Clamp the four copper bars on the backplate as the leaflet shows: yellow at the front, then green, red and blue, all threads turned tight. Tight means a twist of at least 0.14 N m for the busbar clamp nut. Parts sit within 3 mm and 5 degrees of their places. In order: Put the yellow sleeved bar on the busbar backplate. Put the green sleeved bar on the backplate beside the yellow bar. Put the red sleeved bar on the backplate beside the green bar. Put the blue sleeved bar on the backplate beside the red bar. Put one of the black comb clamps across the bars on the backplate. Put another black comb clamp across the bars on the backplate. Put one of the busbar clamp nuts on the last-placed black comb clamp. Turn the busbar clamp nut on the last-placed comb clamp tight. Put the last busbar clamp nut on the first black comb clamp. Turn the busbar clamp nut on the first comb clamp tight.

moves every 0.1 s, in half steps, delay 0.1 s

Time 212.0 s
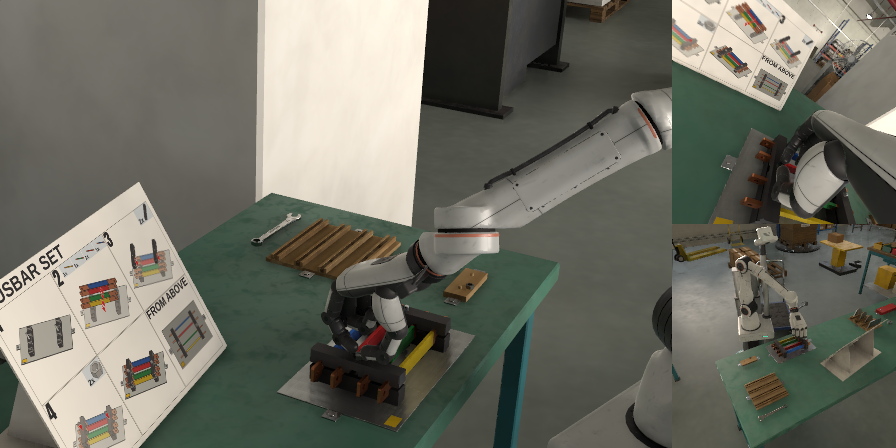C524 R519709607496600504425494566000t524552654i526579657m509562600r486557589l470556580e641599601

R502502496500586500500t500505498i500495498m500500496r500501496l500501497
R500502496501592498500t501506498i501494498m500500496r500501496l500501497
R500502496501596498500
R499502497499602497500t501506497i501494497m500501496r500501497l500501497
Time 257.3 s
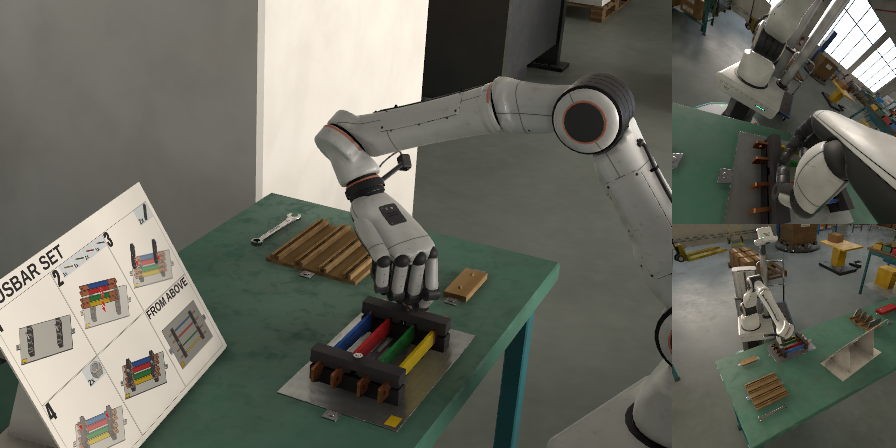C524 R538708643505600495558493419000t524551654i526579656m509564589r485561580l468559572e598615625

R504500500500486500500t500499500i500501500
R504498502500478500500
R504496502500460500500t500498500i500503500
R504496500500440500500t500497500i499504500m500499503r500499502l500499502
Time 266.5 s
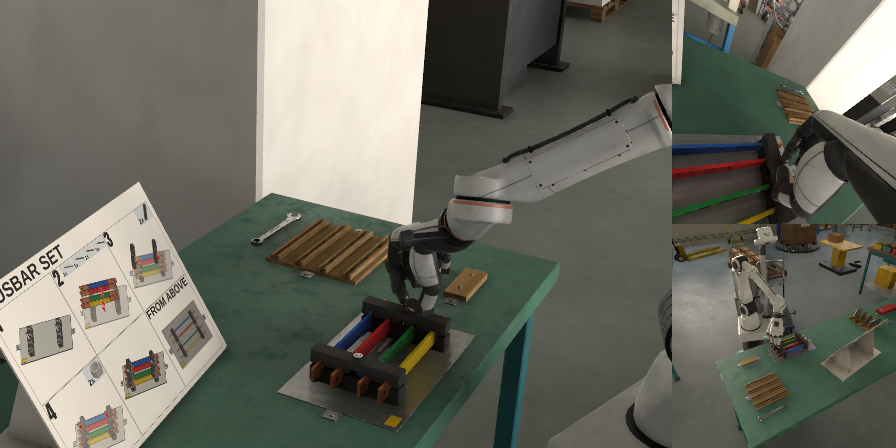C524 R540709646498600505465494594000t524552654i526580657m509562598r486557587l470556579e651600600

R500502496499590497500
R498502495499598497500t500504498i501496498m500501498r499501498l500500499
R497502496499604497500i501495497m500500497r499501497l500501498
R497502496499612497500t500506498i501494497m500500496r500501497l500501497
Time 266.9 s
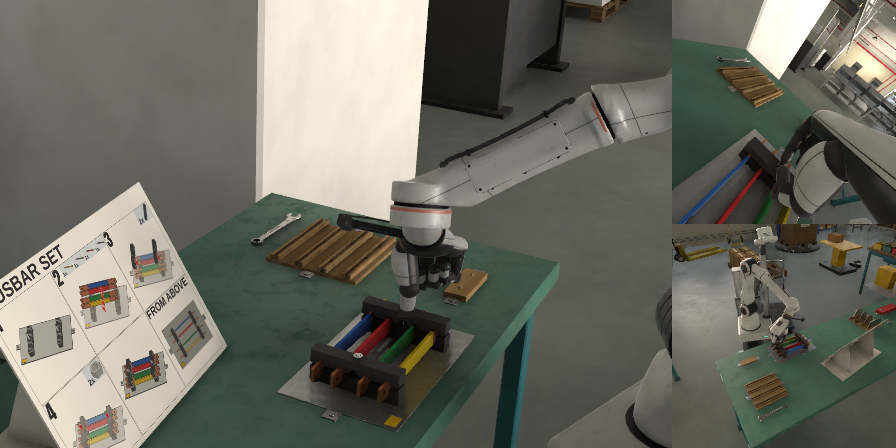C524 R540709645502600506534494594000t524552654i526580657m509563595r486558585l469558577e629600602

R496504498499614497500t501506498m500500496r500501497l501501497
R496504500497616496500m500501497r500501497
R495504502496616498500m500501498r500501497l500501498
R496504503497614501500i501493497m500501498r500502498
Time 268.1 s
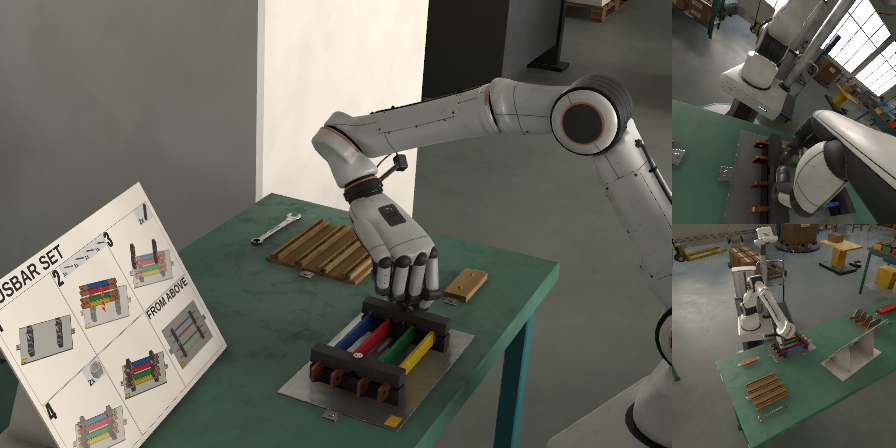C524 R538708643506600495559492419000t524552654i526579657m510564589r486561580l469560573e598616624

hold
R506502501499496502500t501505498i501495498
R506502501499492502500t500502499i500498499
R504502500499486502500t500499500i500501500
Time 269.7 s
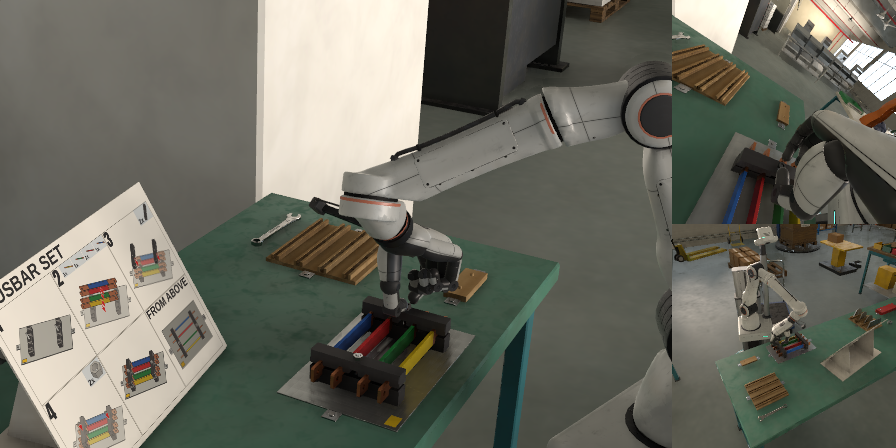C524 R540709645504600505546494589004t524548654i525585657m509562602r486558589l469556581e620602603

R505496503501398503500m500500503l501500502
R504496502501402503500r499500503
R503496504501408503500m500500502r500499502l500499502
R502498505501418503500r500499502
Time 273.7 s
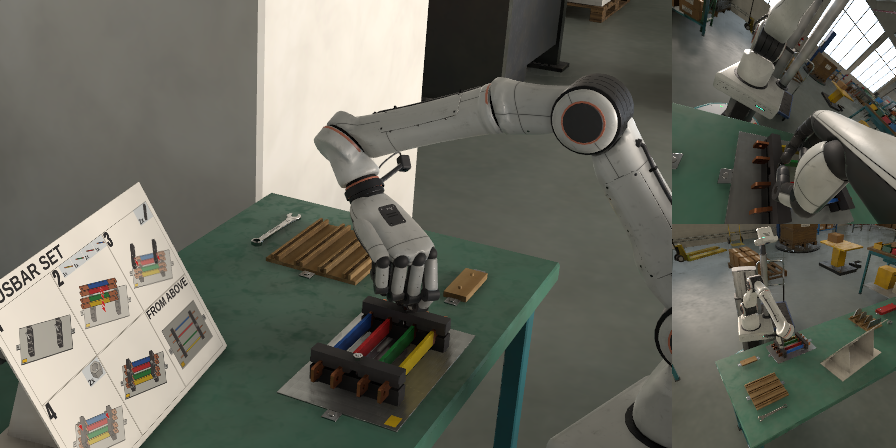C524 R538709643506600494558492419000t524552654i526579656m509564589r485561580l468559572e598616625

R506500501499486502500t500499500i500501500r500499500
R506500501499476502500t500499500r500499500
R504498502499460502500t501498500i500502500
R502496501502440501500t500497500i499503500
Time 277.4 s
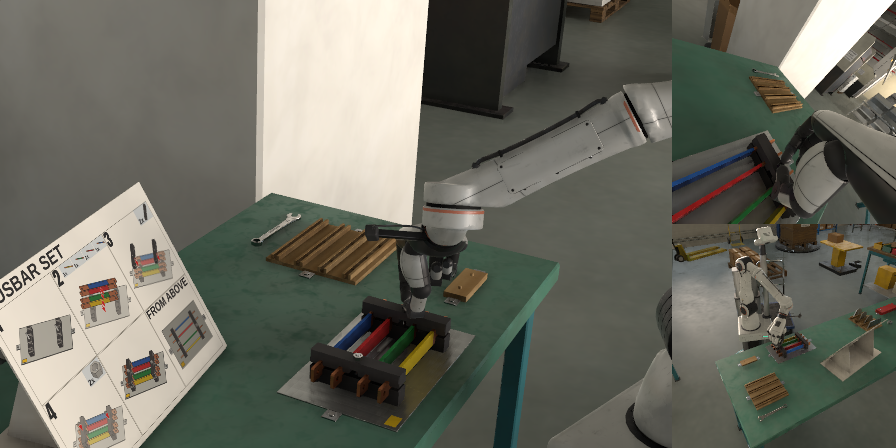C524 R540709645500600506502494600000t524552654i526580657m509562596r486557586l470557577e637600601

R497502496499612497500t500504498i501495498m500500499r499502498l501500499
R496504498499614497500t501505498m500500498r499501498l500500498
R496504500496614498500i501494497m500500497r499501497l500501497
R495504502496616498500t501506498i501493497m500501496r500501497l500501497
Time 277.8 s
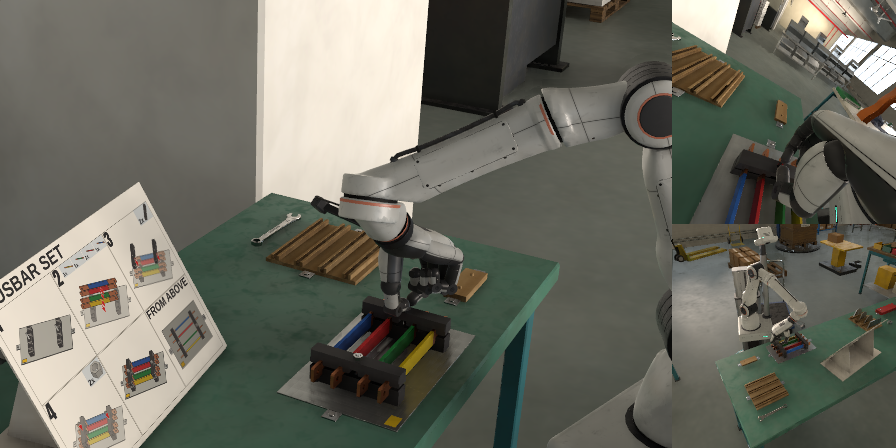C524 R540709644505600505575493565000t524552654i526580657m509563595r486559584l469558576e610606605

R496504503496616498500r500501497
R496504503498614499500m500501497r500501498l500501498
R498504504497614501500r500501498
R500504504497598501500
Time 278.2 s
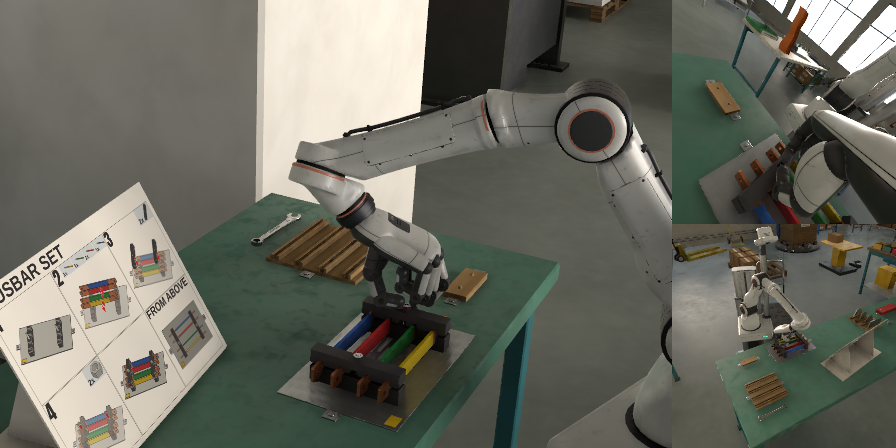C524 R539709643507600499596493473000t524552654i526580657m509564590r486560580l469559573e594616618

R503504504497580501500
R503504504497564501500
R504502502498552504500
R504502502498532504500
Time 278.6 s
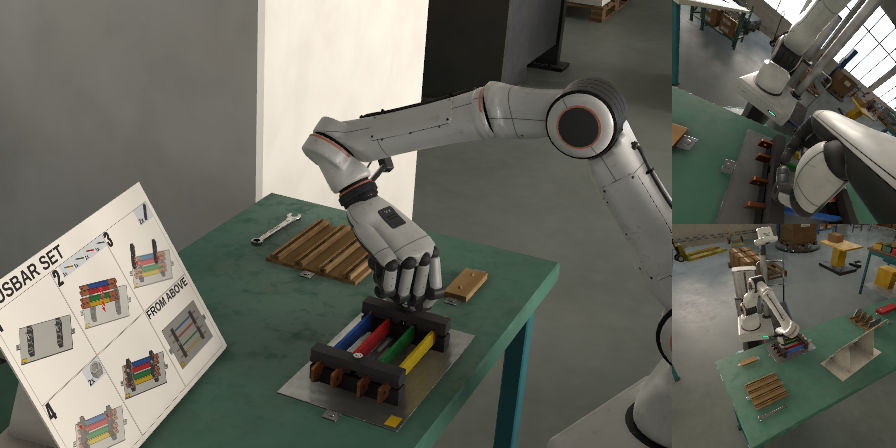C524 R538709643506600495565492424000t524552654i526580657m509564589r486561579l468559572e597616624

R504502500499512502500
hold
R504504500499500502500
hold
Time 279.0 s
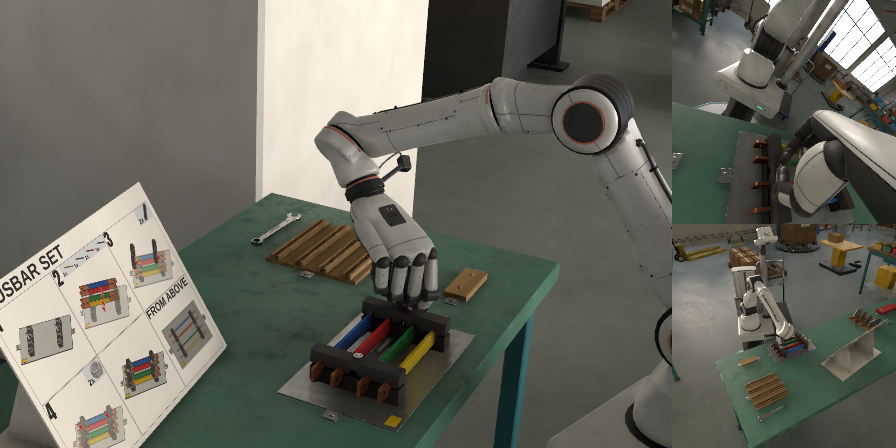C524 R538709643505600494557492419000t524552655i526579657m509564589r486561579l468559572e598615625

Rt500505498i501494497
R504502500500498500500t500502499i500497499
R506502501500494500500t500499500i500501500
R504502500499488502500
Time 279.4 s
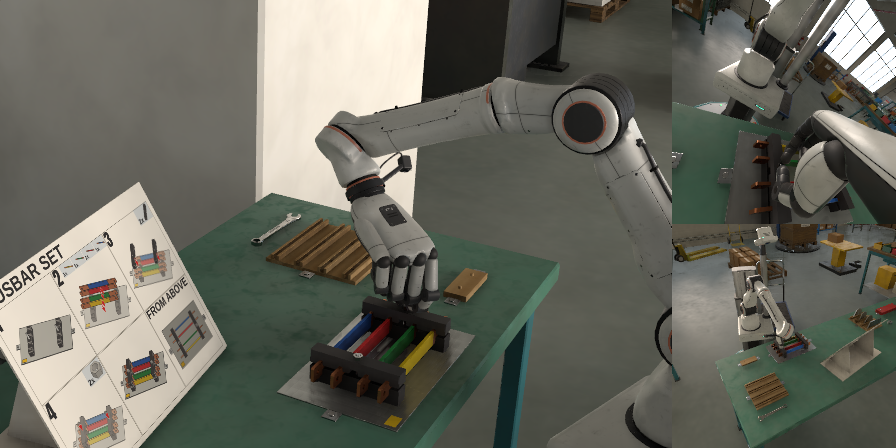C524 R538709643505600494558492419000t524552654i526579657m509564589r486561579l468559572e598615625

R504500502499482502500t501498500i500503500
R504496502500466500500t500497500
R503494499500448500500t500497500i499503500
R502496496502422501500t500499500i499503500m500498506r500497504l500500503
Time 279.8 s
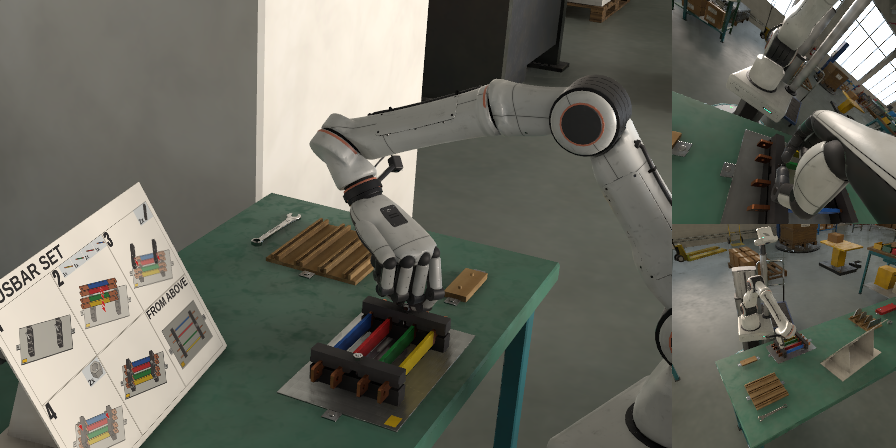C524 R538709644505600494570492429002t524549654i526582657m509564589r486561579l468559572e597616624

R504500497503400499500m500497510r500497509l501497507
R504498497503388499500m500498511r500497509l502495506
R505498498503384499500m500500508r500499504l501498506
R507496499504384497500m499502505r500500503l500501504
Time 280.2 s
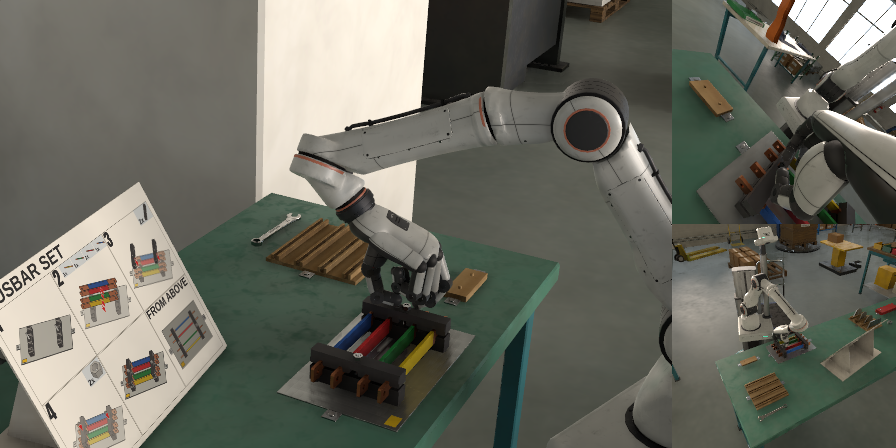C524 R539709644506600499600494503003t524548654i525585657m509561600r486557588l469555579e598612612

R506496501503384499500m499500503r500500503l500501504
R506496501503386499500m500500503
R506496501502384501500m500500502r500500503
R504496500502390501500r500500503l501499501
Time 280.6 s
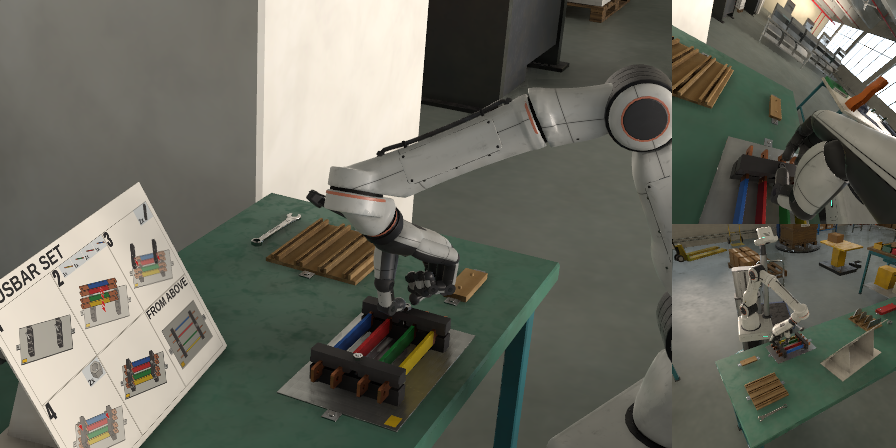C524 R540709644505600503569494572004t524548654i525585657m509561604r486557591l469556583e612605604

R505496503504396502500
R505498503503402504500
R504498505500406504500
R503498504501416503500
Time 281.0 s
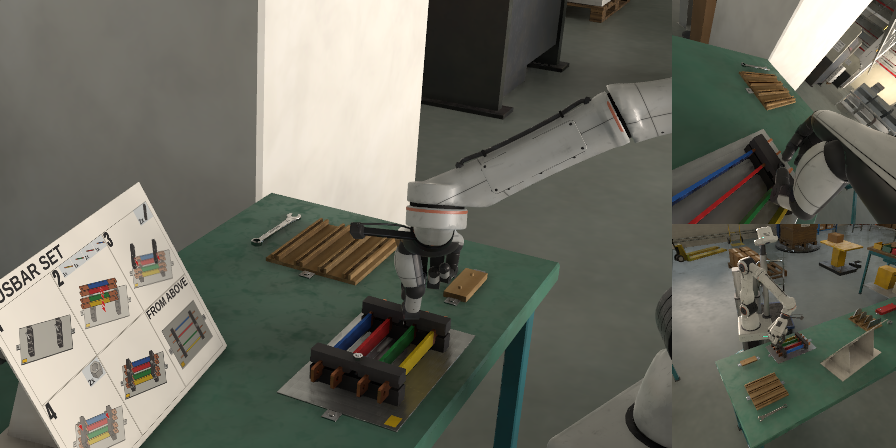C524 R540709645502600506495494600004t524548654i525585657m509562605r486557594l470555584e638599601

R501498503501430503500
R501498503500450504500
R501498503500476504500
hold
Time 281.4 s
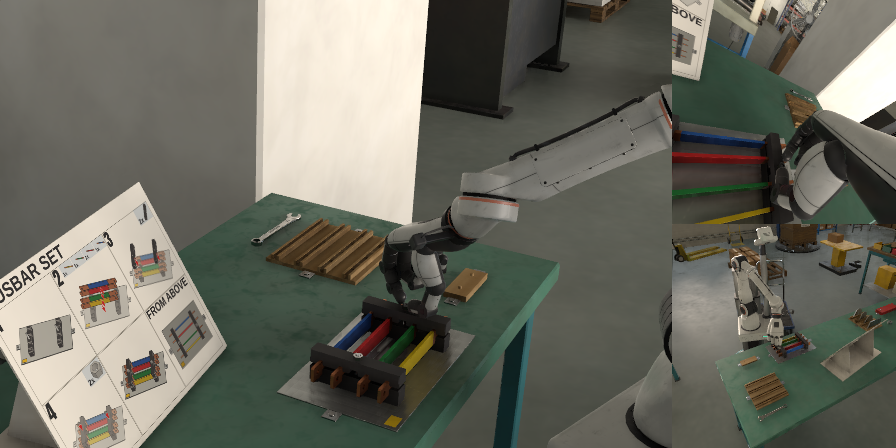C524 R540709646498600505443495582004t524548654i525585657m509562605r486557594l470555584e654600599

R502498501
hold
R502500501t500505500i501494499
hold
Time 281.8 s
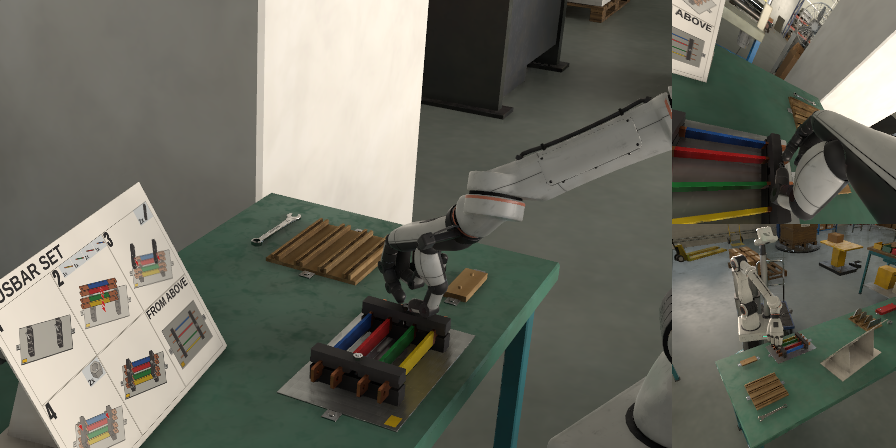C524 R540709646497600505443494582004t524549654i525585657m509562605r486557594l470555584e655600598

R502502501i501495500
R502502501t500498500i500495500
Rt500499500i499500500
Rt500501499i500498499r500500499
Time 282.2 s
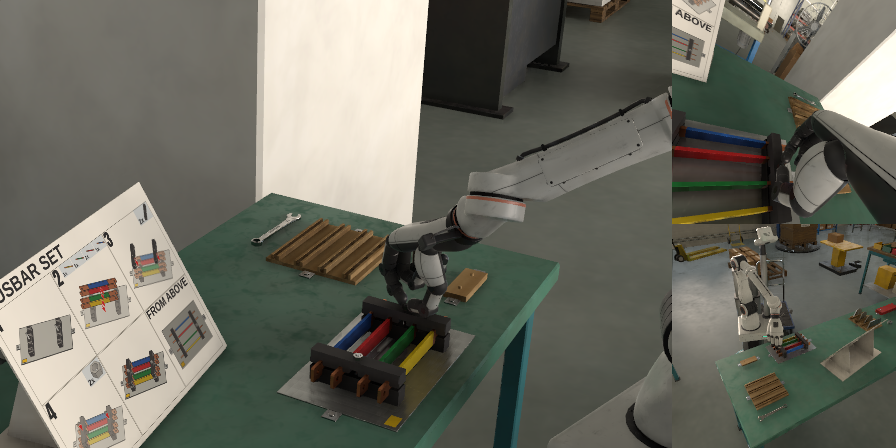C524 R540709646497600505443494582000t524551655i526579657m509562605r486557594l470555584e655600598

R502502501500502500500t501504498i501497498m500500496r500501496l500501497
R502502501500504500500r500500496l501500496
R503502499500514500500m500500495r500500496l501501496
R501500498500528500500m500500495r500500496l501501497
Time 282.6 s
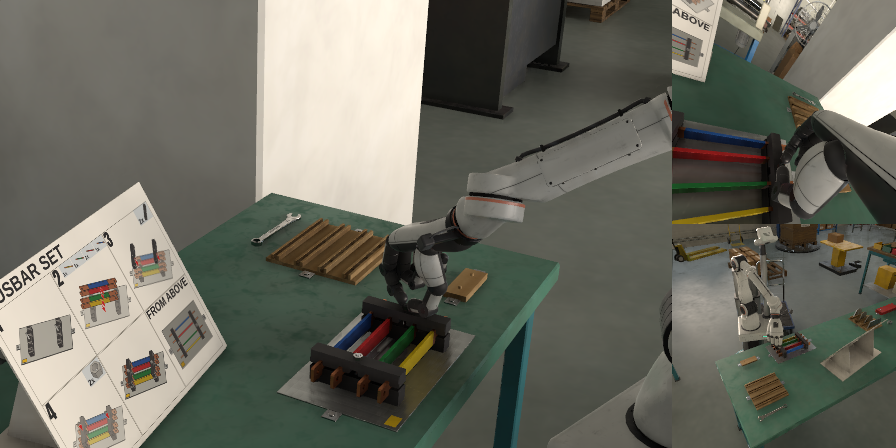C524 R540710646497600505444494583000t524551654i526579656m509562602r486557591l470556582e655600599

R502502496498544499500l500501497
R502502496498564499500m500500497r500501497l500501497
R500502496499580497500
R498502495499592497500t500503500r499502498
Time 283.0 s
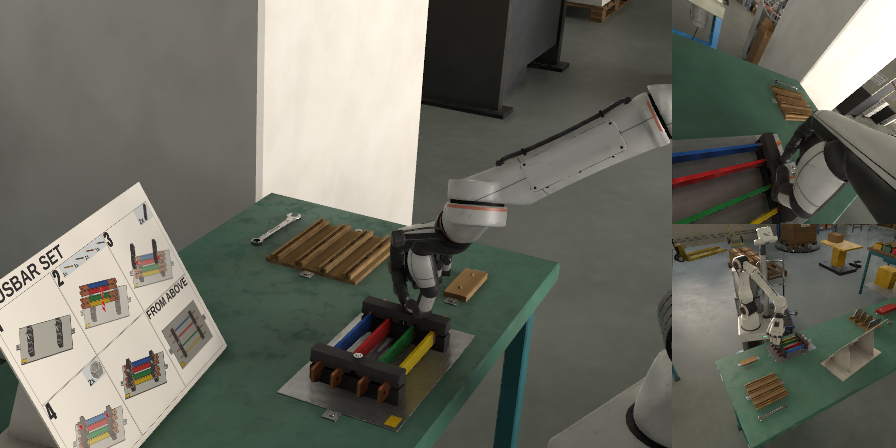C524 R540709646498600505475494597000t525551654i526579656m509562597r486557587l470557578e646599601

R498502495499600497500
R497502496499608497500t500504499i500495498m500501498r499502498l500500499
R496502498499612497500t501505498i501494497m500501497r500501497l500500498
R496504498499616497500m500500496r500501497l500501497
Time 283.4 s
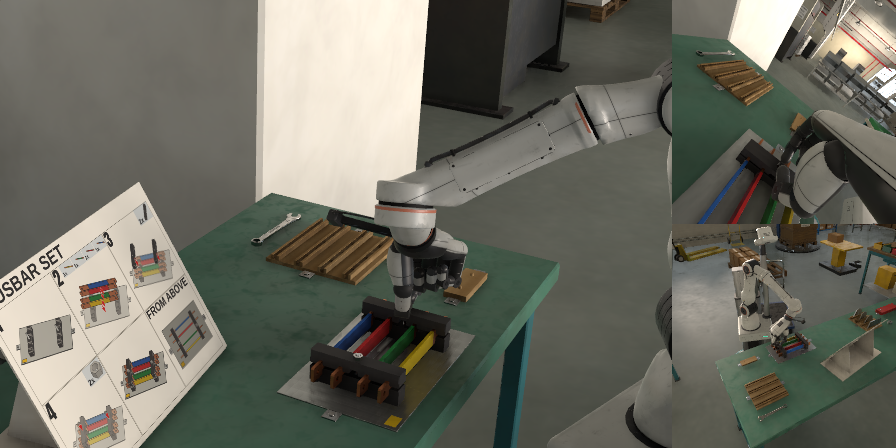C524 R540709644503600505558494582000t524552654i526580657m509563595r486559584l469558576e614604604

R496504500497614496500m500501496r500501497
R495504502496614498500r500501497l500501498
R496504503498614499500t501505498m500501498r500501498
R497504505497616501500
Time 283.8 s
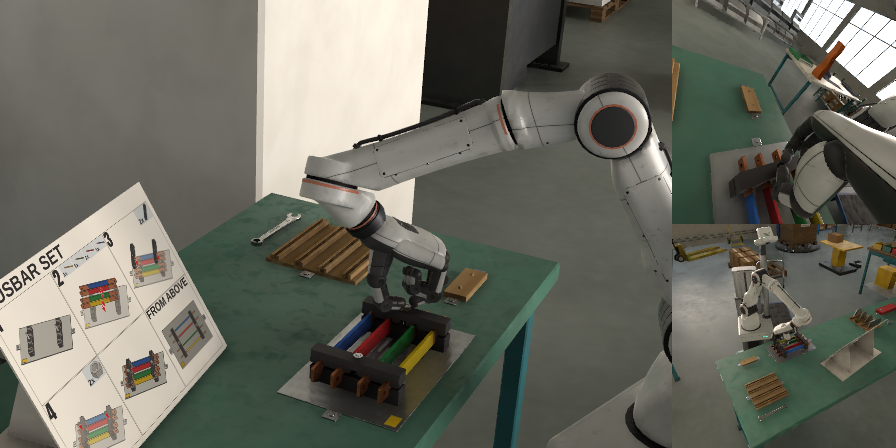C524 R539709643507600501599493508000t524552654i526580657m509564591r486560580l469559573e596614613

R497504505497610501500
R500502504497592501500
R503502504497572501500
R504502502497558501500
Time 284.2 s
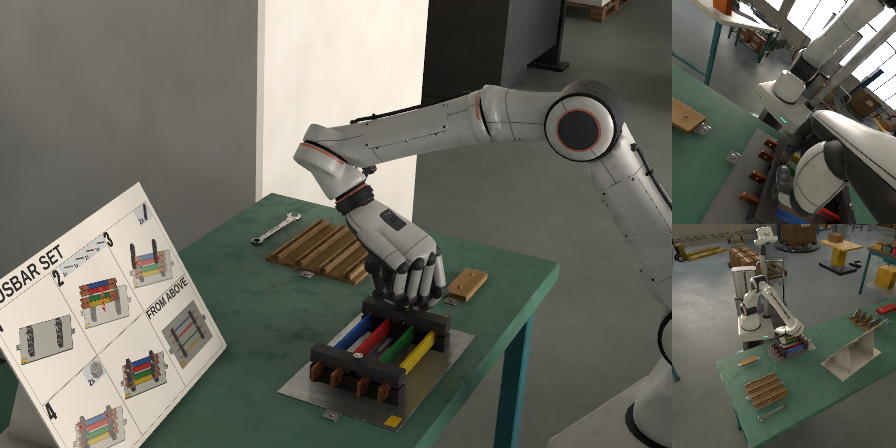C524 R538709643507600496577492437000t524552654i526580656m509564590r486561580l469559573e596617623

R504502502498544504500
R504502502498526504500
hold
hold
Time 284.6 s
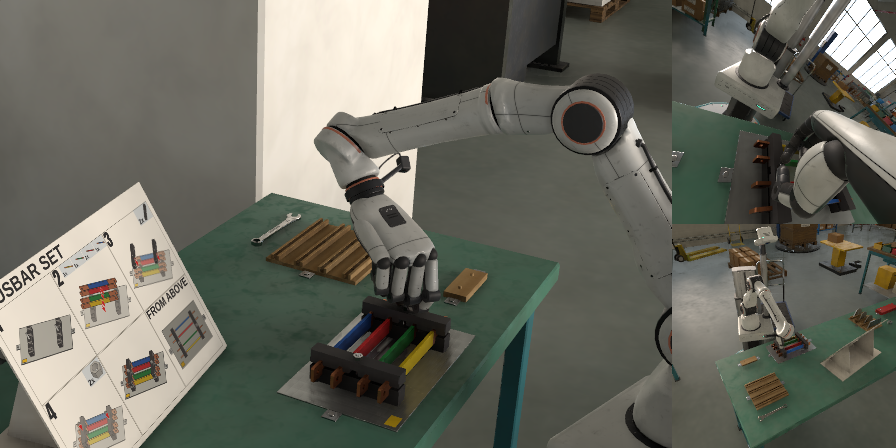C524 R538709643505600494557492419000t524552654i526580656m509564590r486561580l469559573e598616625

R506502501499496502500t501504499i501496499m500500499
R506502501500492500500t500501500i500499500m500500499
R504500500500486500500t500499500i500501500m500500501
R504500500500478500500t500498500i499502500m500500501
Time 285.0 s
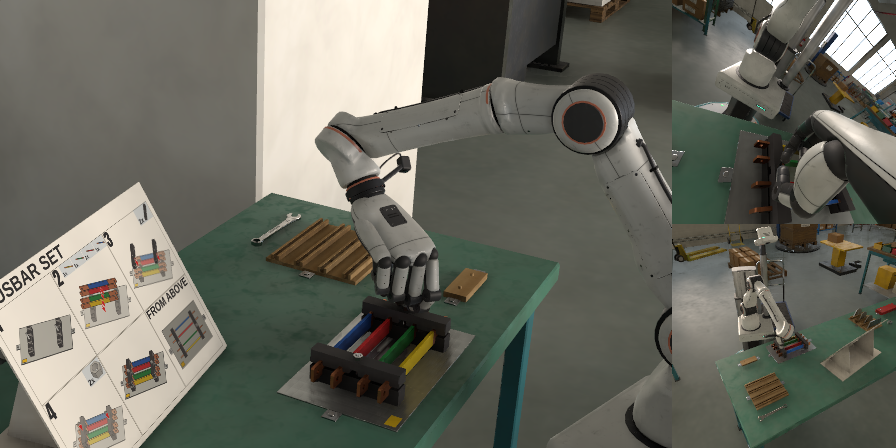C524 R538709643505600494560492420000t524552654i527579657m509564589r486561580l469559573e598616625

R504498502500460500500i500503500
R502494501500440500500t501498500i500503500
R501496498502416501500i500503500m500499505r500498503l500499502
R502498496502396501500t500499500i499502500m500498510r500499505l501497507
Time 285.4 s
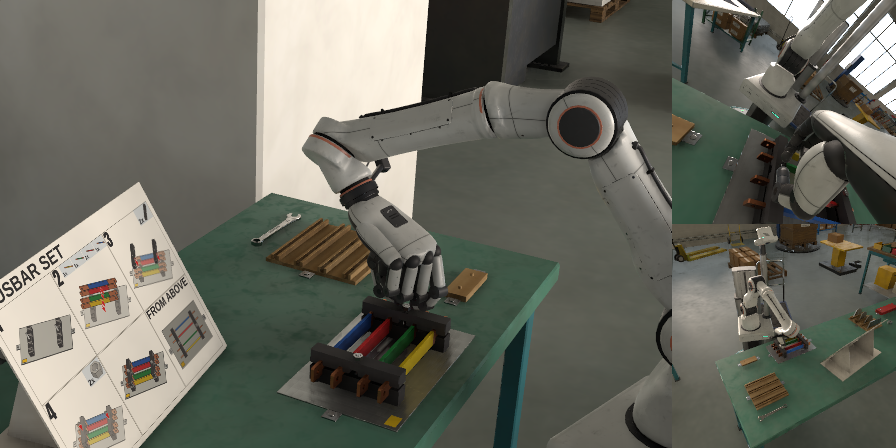C524 R539709644506600495581492441002t524550654i526582657m509564590r486561580l469559573e595616622

R505498496503386499500m500498510r500499505l501498505
R505498498504386497500m500500508r500498509l502497505
R507496499504384497500m500499504r500498507l501498504
R506496501503384499500m500500503r500499507
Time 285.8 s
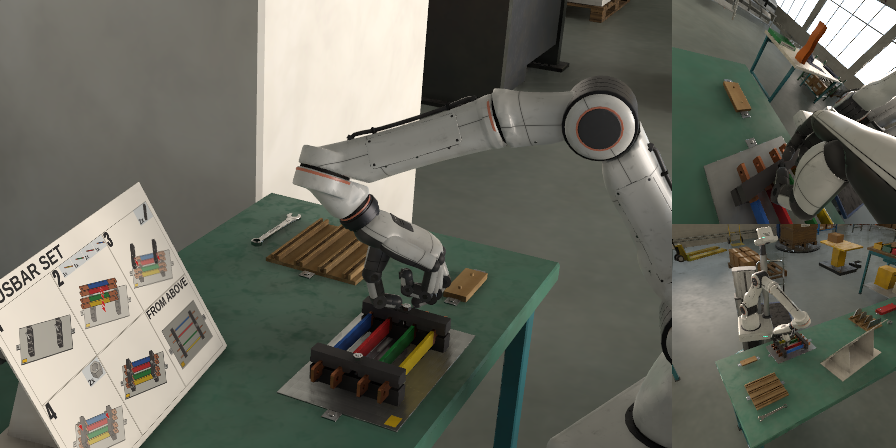C524 R539709644506600501595494531003t524549654i525585657m509562602r486558589l470555580e603610608

R506496501502384501500m500500503l500500503
R506496501502386501500
R506496501502392501500l501501502
R504496502503398504500
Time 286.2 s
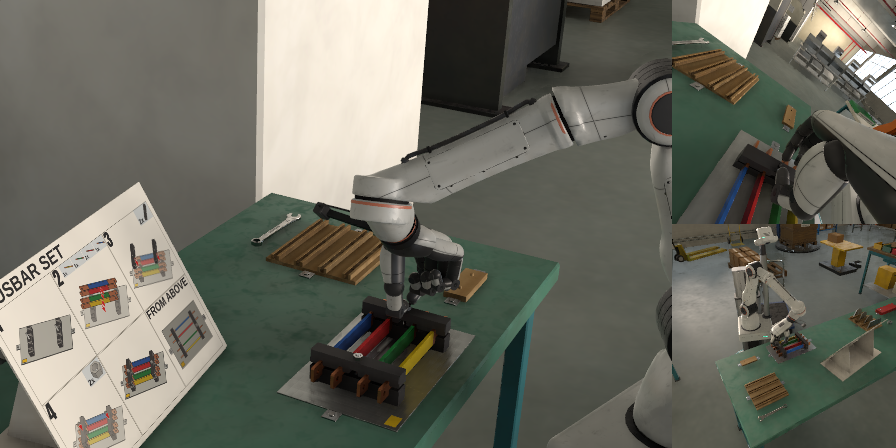C524 R540709645504600505536494593003t524548654i525585657m509561605r486557594l469555583e627601602

R503496504501404503500
R504496505501408503500
R503498504500420504500
R501500503500432504500
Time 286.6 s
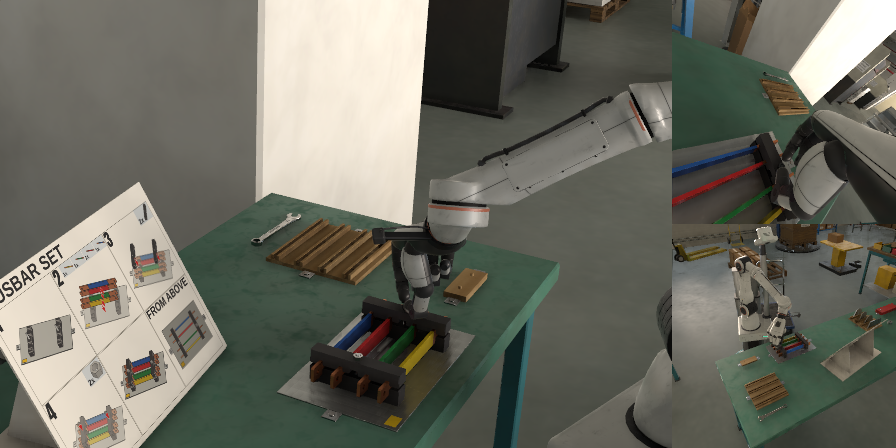C524 R540709646500600505466495594003t524548654i525585657m509561605r486557594l470555584e649600600

R501498503500458504500
R501496503500484504500
hold
hold
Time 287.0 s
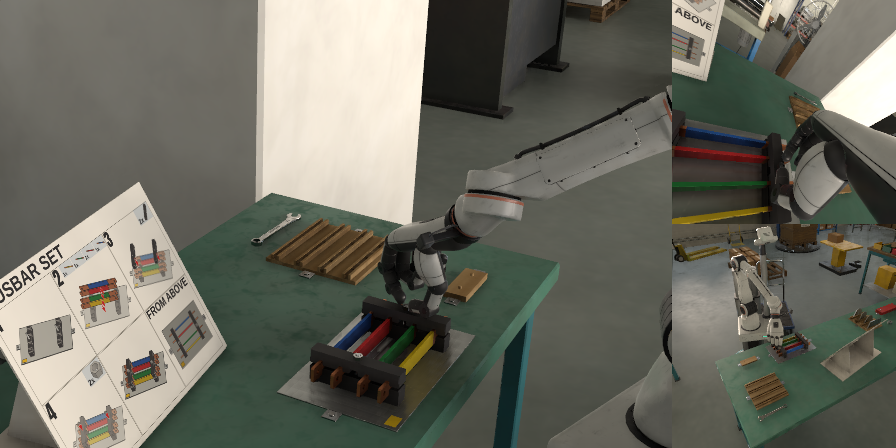C524 R540709646497600504442495582003t524548654i525585657m509561605r486557594l470555584e655600599

hold
hold
R502502501t500504500i500496500
Rt500505500i500495500
R502502501i500495500
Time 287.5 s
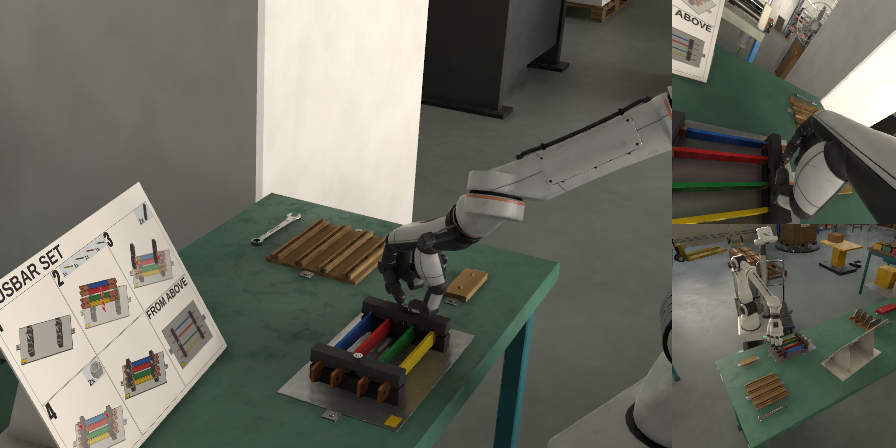C524 R540710646497600504443495582000t524550654i525583657m509561605r486557594l470555584e655600598

Rt501499500i501495500
Rt500498500i500498500
R500502500500502500500t500501499i500498498m499501500r500500499
R503502499500504500500t500504498i500497497m500500497r500500496l500501497
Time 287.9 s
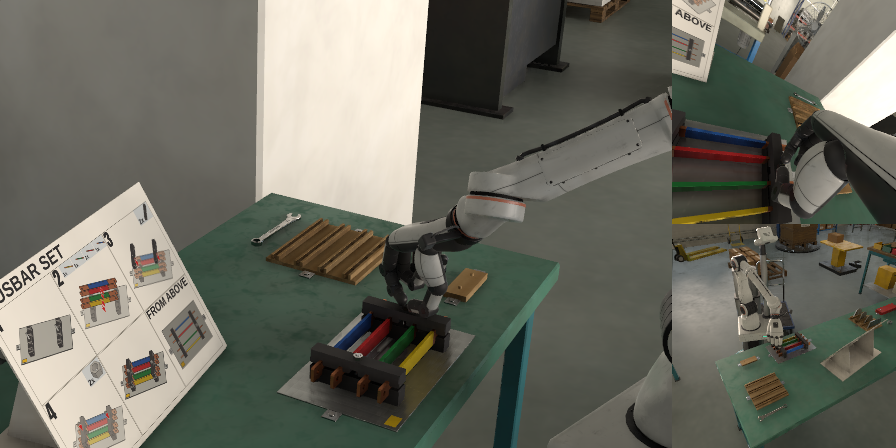C524 R540710646497600504443494582000t524550654i526579657m509561605r486557594l470555584e655600599

R503500499500508500500i501497498m500499495l500500496
R503500499500522500500t501504499m500500495r500500496
R501500498501536498500m500500495r500500496l501501497
R502500496501556498500m500500496r500501496l501501497
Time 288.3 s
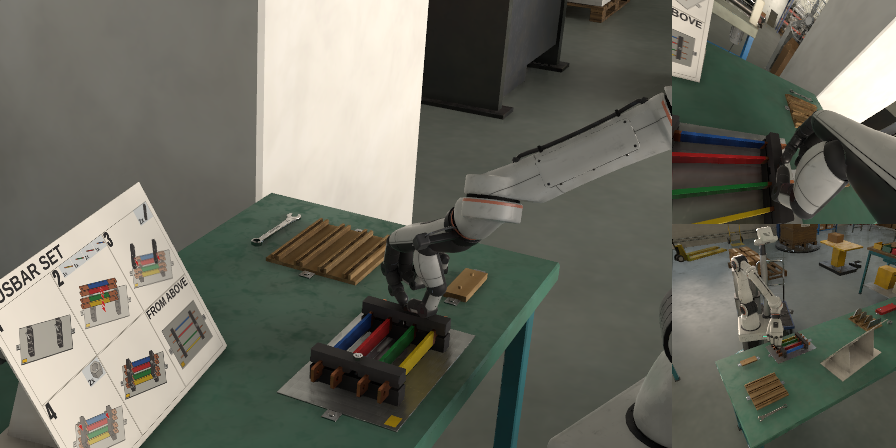C524 R540710646497600505450494587000t524551654i526579656m509561601r486557590l470556581e653600599

R502502496500576500500m500501496l500501497
R500502496498590499500r499501497
R498502495499598497500t500504498i500495498m500501497r499501497l500501498
R497502496499604497500
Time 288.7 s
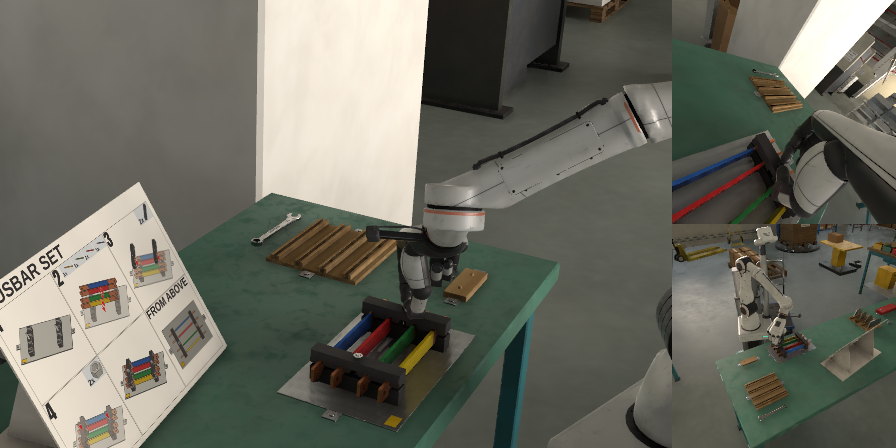C524 R541709645500600506512494599000t524552654i526580656m509563595r486558585l469557577e630600602

R496502498499610497500t501505498i501494498m500501496r500501497l500501497
R496502498497614496500t501506498i501494497r500501497l500501497
R494504499496614498500m500501497r500501497
R495504502498616499500m500500498r500502498
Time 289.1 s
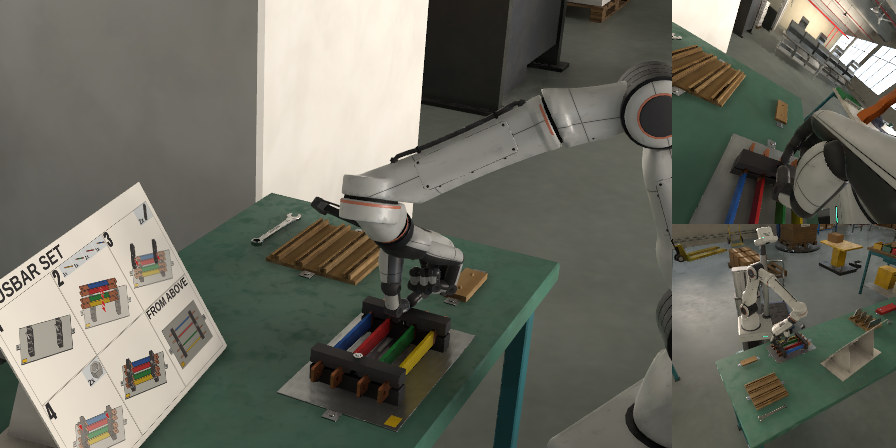C524 R540709644505600505575493566000t524552654i526579657m509564592r486559582l469558574e610606605

R495504504498616499500r500502498l500501499
R495504504497616501500
R497504505497612501500
R500504504496600500500
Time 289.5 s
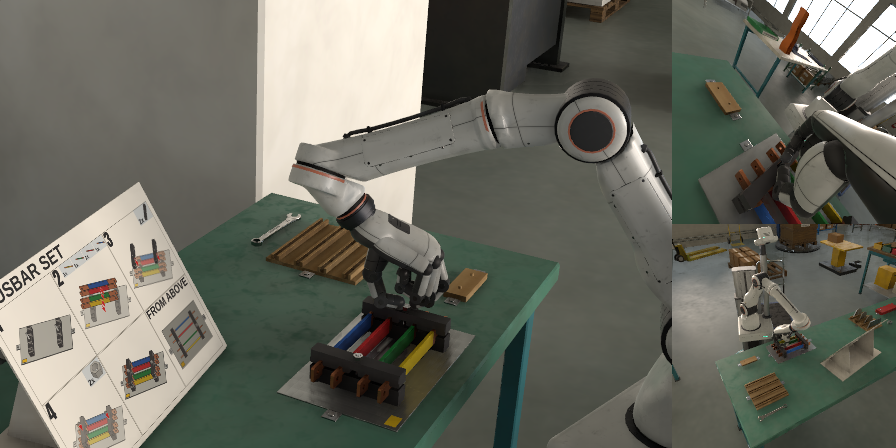C524 R539709643507600499596493472000t524553654i526580657m509563590r486561580l468560572e594616618

R503502504497580501500
R503502504498562504500
R505502503498550504500
R505502503498532504500
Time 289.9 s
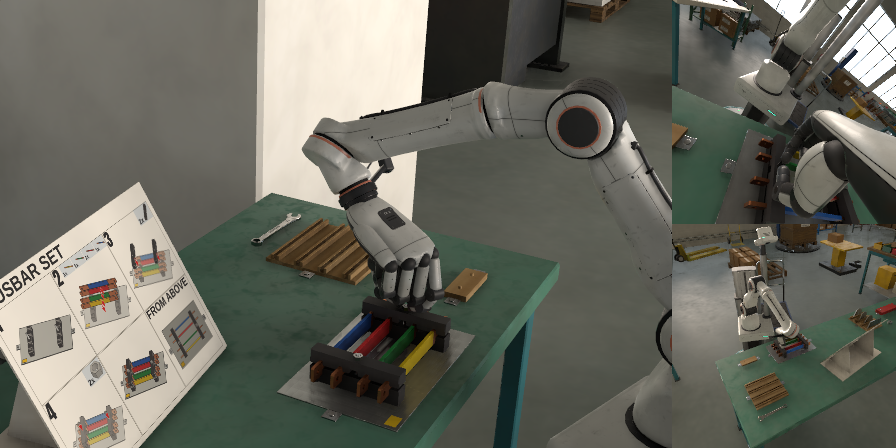C524 R538709643506600496569493428000t524552654i526580657m509563590r486561580l468560572e596616624

R505502503499514502500
hold
hold
R504502500499496502500t502504499i501496499
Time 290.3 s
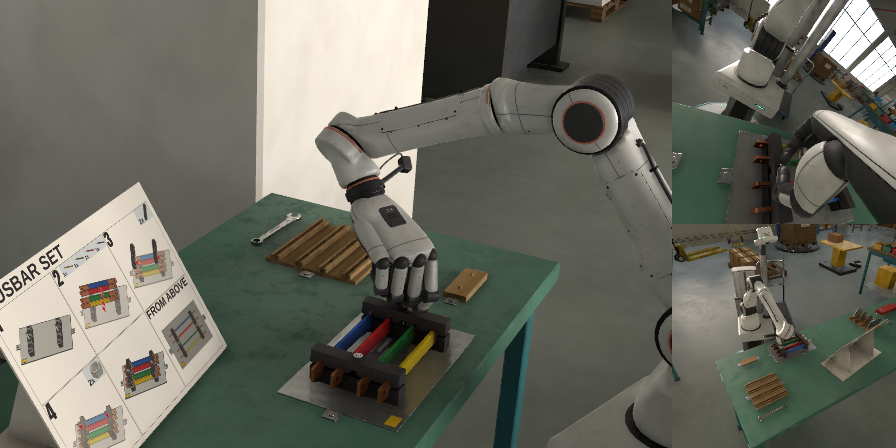C524 R538709643505600494557492418000t523552654i526580657m509563590r486561580l468560572e598615625

R506502501499492502500t500501500i500499500
R506500501500486500500t500499500i500501500
R504500502500478500500t500498500i500502500
R502498501499460502500t500498500i499503500
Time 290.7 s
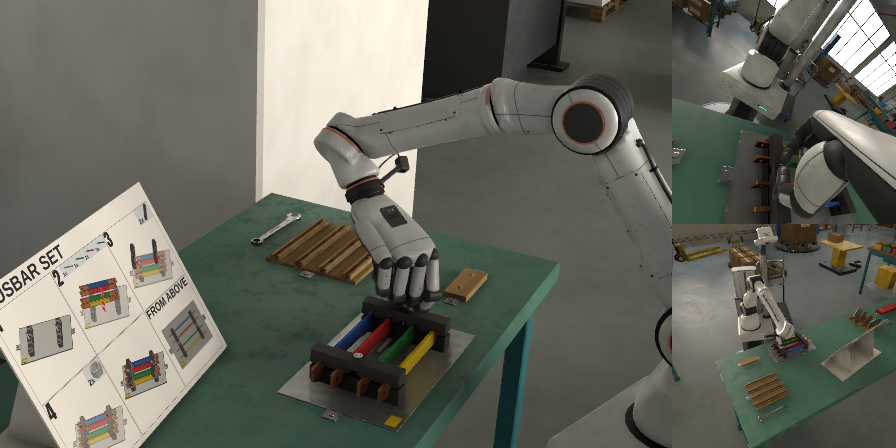C524 R538709643505600494562492422000t523551654i526579657m509563590r486561580l468560572e598616624

R503494499500440500500t500498500i499503500
R503496499501416498500i499503500m500499502r500499502l500499502
R504498497503394499500i500502500m500499508r500500505l500500504
R504498497503386499500t501500500m500498510r500498505l501498505
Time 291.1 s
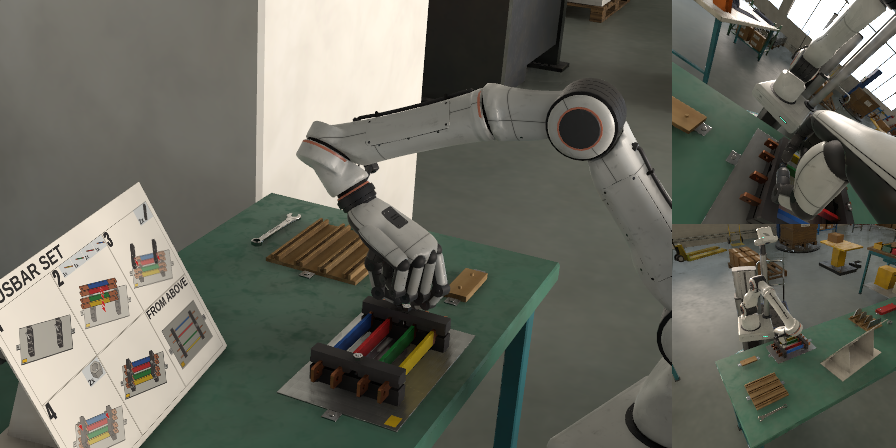C524 R539709644506600496590493457003t523549654i525583657m509563590r486561580l468559573e595616620

R505498498503386499500m500499510r500495506l502497508
R507498499503384499500m500498505r500496506
R507496499503384499500m500500503r500498505l500500504
R506494501503384499500m499501503l500500503
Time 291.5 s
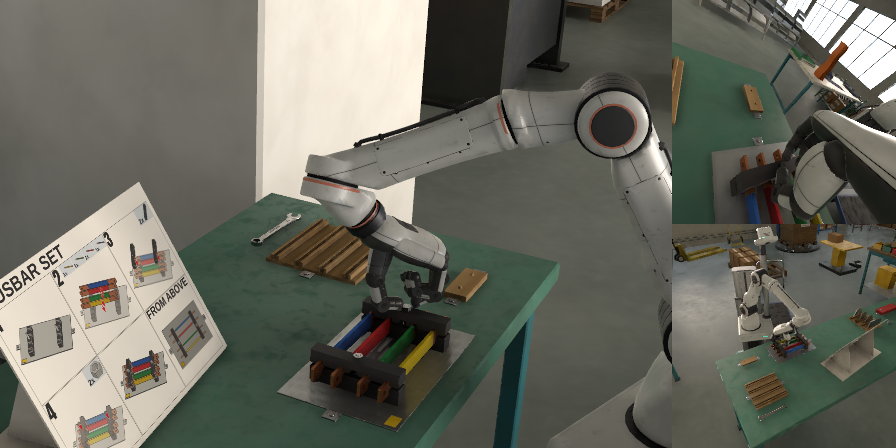C524 R540709644506600501591494541002t524549654i526584657m509561602r486556588l470556581e603609608

R505496503502386501500r500500503
R505496503501392503500m500501503
R505496503501398503500r500501502l501499501
R504496502503404504500r500501502
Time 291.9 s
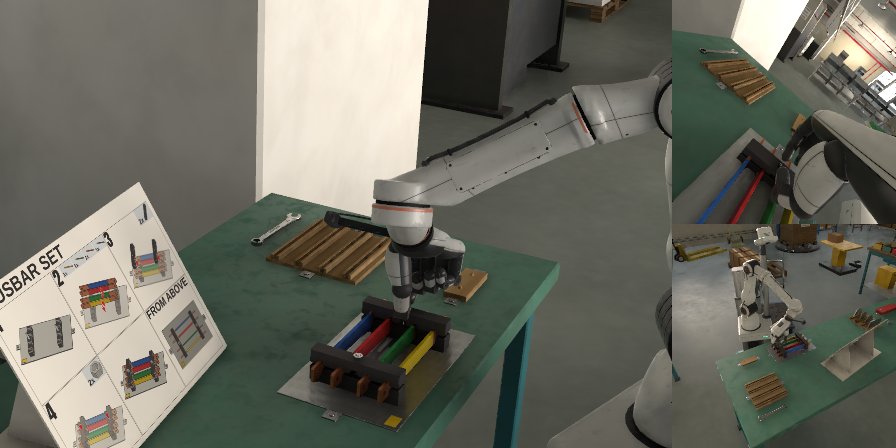C524 R540709645503600505517495598003t524549654i526585657m509562605r486556592l469556584e633600602

R503498504503408504500
R503498504501418503500
R503498504500432504500
R501498503500456504500
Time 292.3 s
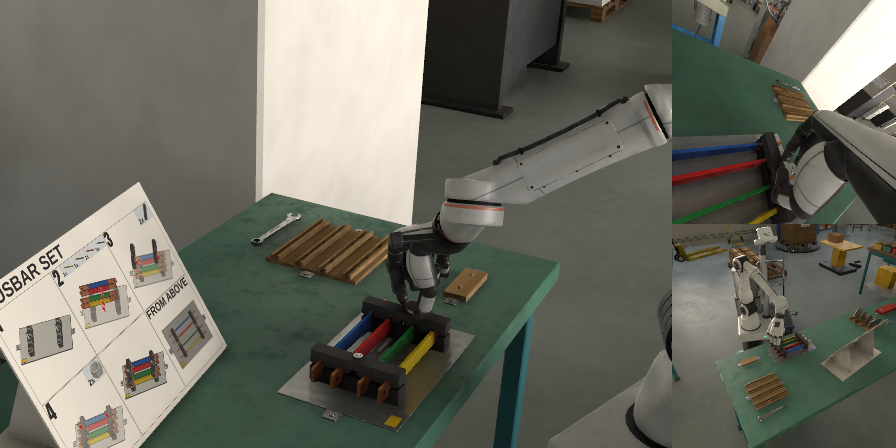C524 R540710646500600505459495591003t524549654i526585657m509562606r486557594l470555585e649600600

hold
hold
hold
R502500501t500503501i500496500
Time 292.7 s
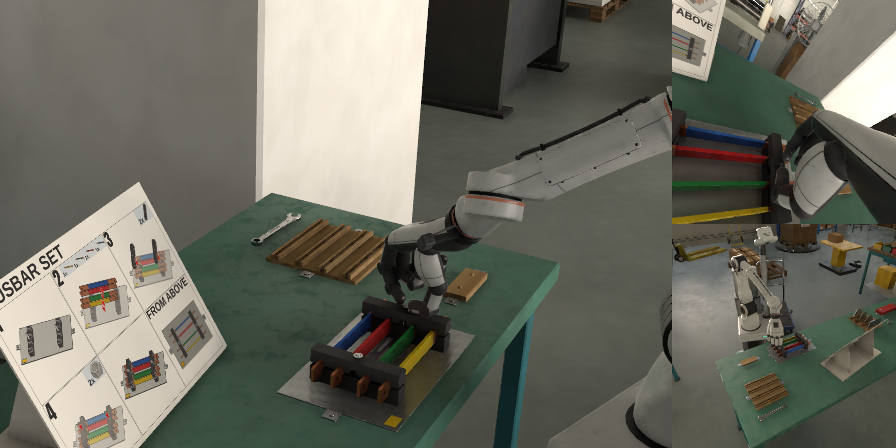C524 R540710646497600505443495582003t524549654i526585657m509562606r486557594l470555585e655600599

R502502501t500505501i500495500
R502502501t500504500i500495500
Rt500499500i501494500
Rt500499499i500499499
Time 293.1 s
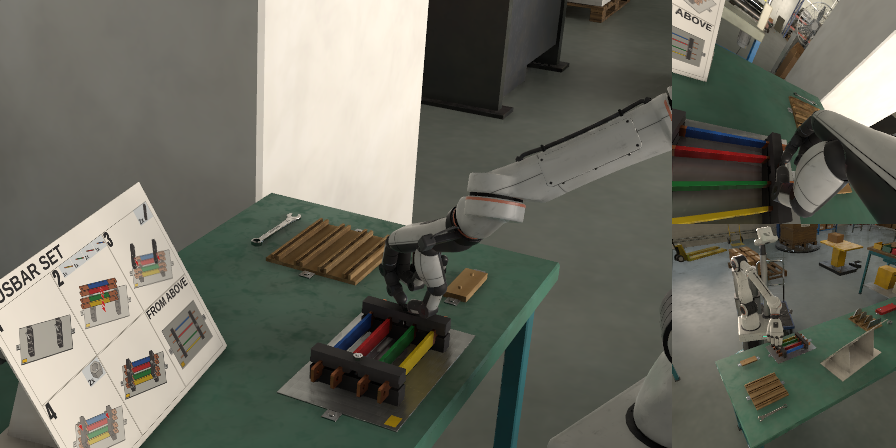C524 R540710646497600505443494582000t524552655i526581657m509562606r486557594l470555585e655600598

R501502503500502500500t501502499i501497498m500500499r500500499l500500499
R502502501500504500500t501505498m500500496r500500496l500500497
R503500499500508500500m500499495l501500496
R501500498500520500500m500500495r500500496
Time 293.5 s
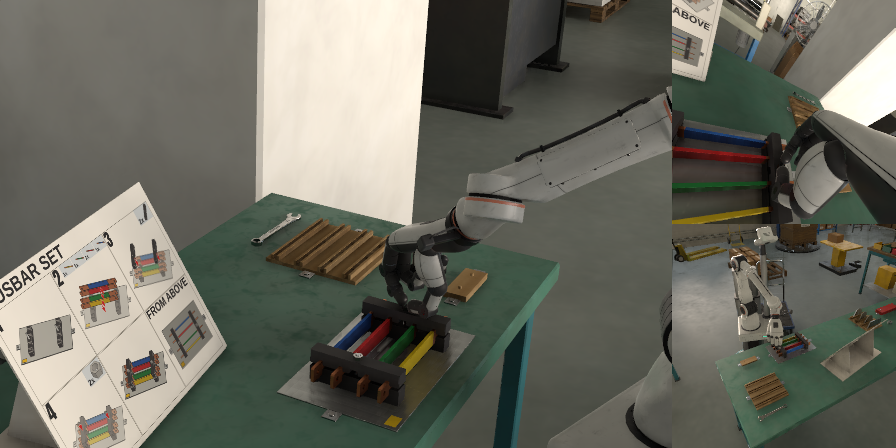C524 R540710646497600505444494583000t524551654i526579656m509562604r486557592l470555584e654600599

R501502498500536500500t500503499m500500495r500501496l501501496
R501502498498558499500
R502502496499576497500m500501497r499501497
R500502496499590497500r499501498l500501498
